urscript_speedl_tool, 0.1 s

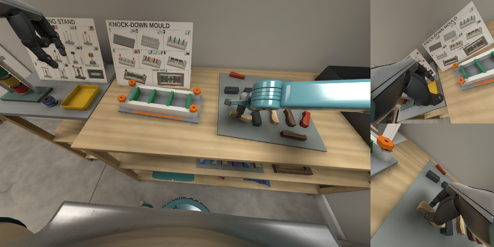R 231 420 343, -1 100 0, 35 1 94, 4, tips 15 33 124, 15 60 126, 7 44 68. L -335 166 327, 0 100 1, 18 1 -98, 26, tips 15 -18 124, 15 -76 125, 6 -43 74. Base. Camera 1291, 0 82 57, 100 0 0

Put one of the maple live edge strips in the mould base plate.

speedl(in_tool([0.013, 0.004, -0.106, 0.01, 0.00, -0.52]), a=5) # right
rq_move(255) # right
set_thumb([0.000, 0.000, 0.000]) # right
set_index([0.000, 0.000, 0.000]) # right
set_middle([0.000, 0.000, 0.000]) # right
speedl(in_tool([0.000, 0.000, 0.000, 0.00, 0.00, 0.00]), a=5) # left
rq_move(186) # left
set_thumb([0.000, 0.000, 0.000]) # left
set_index([0.000, 0.000, 0.000]) # left
set_middle([0.000, 0.000, 0.000]) # left
set_base([0.000, 0.000, 0.00])
